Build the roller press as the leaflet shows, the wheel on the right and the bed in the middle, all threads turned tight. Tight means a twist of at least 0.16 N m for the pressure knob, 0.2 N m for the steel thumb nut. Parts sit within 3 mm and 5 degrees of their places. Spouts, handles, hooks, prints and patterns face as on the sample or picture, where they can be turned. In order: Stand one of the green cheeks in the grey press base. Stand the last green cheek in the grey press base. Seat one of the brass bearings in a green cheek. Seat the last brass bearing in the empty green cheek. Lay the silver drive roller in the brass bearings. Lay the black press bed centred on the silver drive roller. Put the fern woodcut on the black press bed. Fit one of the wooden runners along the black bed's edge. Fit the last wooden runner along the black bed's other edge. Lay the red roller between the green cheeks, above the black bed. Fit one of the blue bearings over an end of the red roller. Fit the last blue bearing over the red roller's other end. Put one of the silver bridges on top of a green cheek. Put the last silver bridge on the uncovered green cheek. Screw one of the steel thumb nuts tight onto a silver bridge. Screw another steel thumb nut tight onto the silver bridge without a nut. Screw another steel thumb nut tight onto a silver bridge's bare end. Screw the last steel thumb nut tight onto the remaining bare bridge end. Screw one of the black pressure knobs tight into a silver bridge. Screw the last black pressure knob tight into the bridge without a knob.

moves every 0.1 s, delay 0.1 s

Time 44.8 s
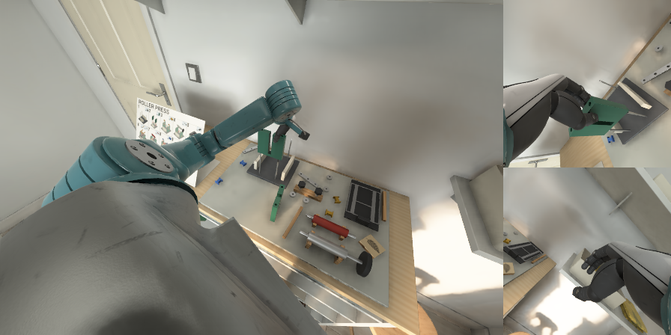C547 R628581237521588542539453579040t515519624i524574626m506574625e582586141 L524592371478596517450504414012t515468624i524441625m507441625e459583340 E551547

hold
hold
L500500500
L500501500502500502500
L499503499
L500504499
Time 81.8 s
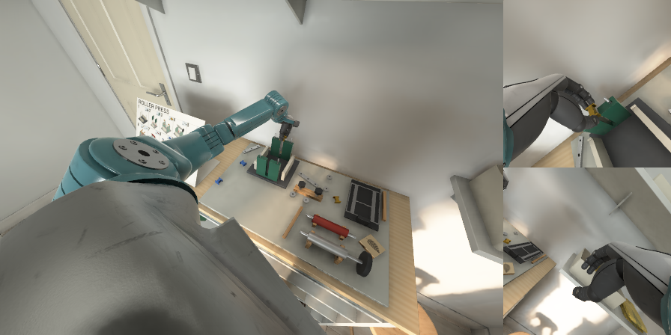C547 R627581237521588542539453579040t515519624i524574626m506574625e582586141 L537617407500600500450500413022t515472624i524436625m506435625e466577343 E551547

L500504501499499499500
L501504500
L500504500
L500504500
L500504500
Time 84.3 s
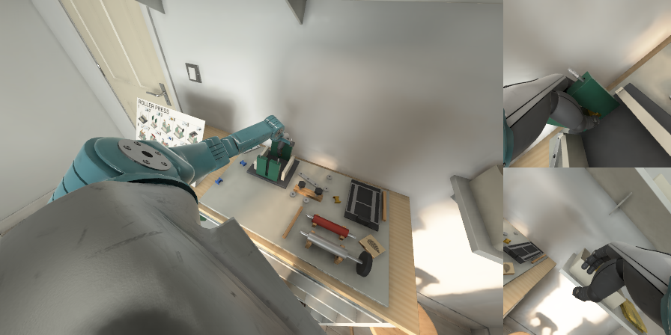C547 R627581237521588542539453579040t515519624i524574626m506574625e582586141 L537640407501600499452500412024t516474624i524435625m507435625e470584339 E551547

L500498500500501500500t500501500i500498500m500498500
L500496500t500502500i500498500m500498500
L500494500t500504500i500496500m500496500
L500491500t500503500i500496500
L500489500i500496500m500497500
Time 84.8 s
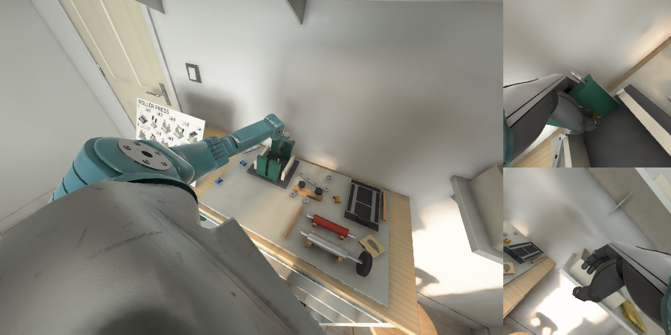C547 R627581237521588542539453579040t515519624i524574626m506574625e582586141 L538638407501600499451500413031t515477624i524431625m507431625e470584339 E551547

L499487500i500498500
L500488500
L500491500e497495504
hold
hold
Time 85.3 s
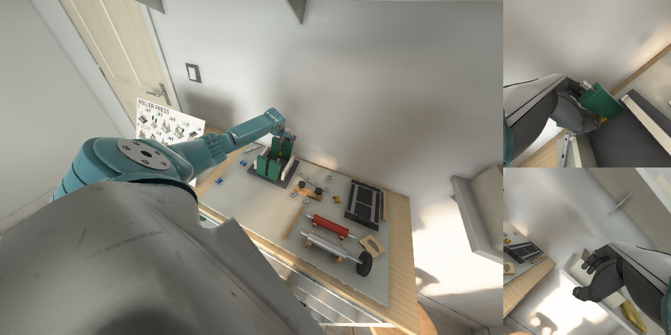C547 R627581237521588542539453579040t515519624i524574626m506574625e582586141 L538633407501600499451500413034t515478624i524429625m507428625e468582340 E551547

L500500500
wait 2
L500489500t500503500i500497500m500497500
L500477500
L500464501
L500455500
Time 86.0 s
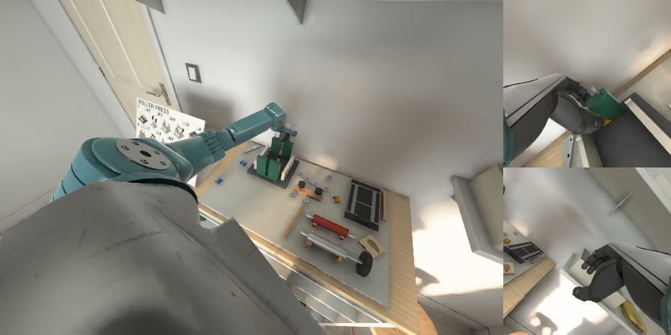C547 R627581237521588542539453579040t515519624i524574626m506574625e582586141 L538624407501600499451500413039t515480624i524426625m507426625e467579342 E551547

L500445499
L504444495500499500500
L516465480500495500500
L529493465500492501500
L536516456500491501500
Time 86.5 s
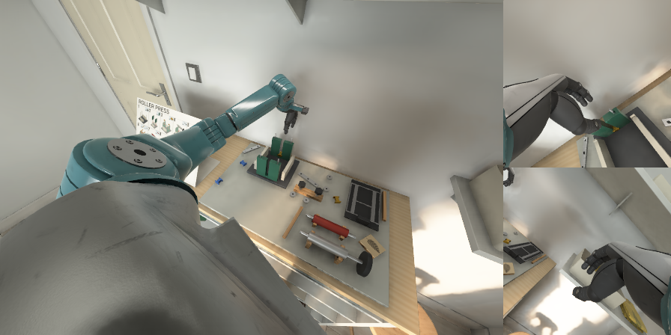C547 R628581237521588542539453579040t515519624i524574626m506574625e582586141 L542604401501600500455500411040t515481624i524426625m507425625e468574345 E551547

L538526455500491500500
L537531455499491500500e528518483
L537531455499491500500e531516481
L537531455500490500500e534515478
L537531455500490501500
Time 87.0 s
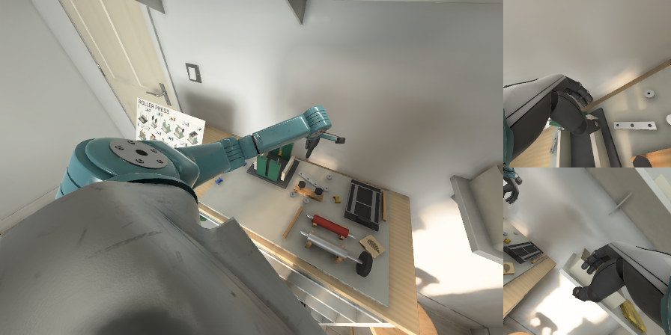C547 R628581237521588542539453579040t515519624i524574626m506574625e582586141 L561618378501600499471499404040t515481624i524426625m507425625e482583337 E551547

L536530455500491501500
L536530455500491500500
L535529457500491500500
L533526460500492500500
L527522467500493500500
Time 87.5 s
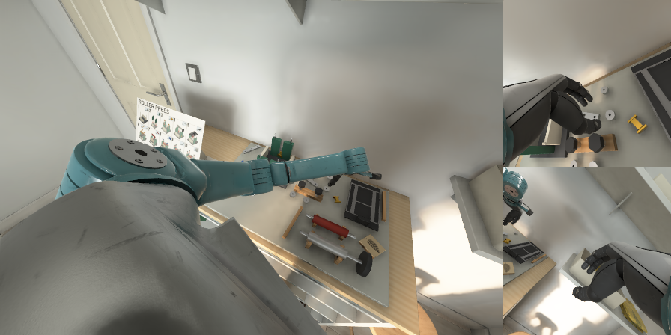C547 R628581237521588542539453579040t515519624i524574626m506574625e582586142 L580634354500600499488499401040t515481624i524426625m507425625e502588321 E551547

L521518473500495500500
L515513481500496500500
L511508487
L505504494501499500500
hold
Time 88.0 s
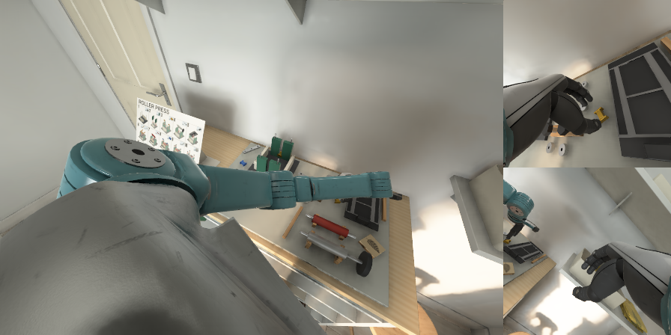C547 R627581238521588542539453579040t515519624i524574626m506574625e582586142 L589641343500600500496500400040t515481624i524426625m507425625e515586309 E551547

L500501500
hold
hold
hold
L500509501e501497503
L500518502e502495502
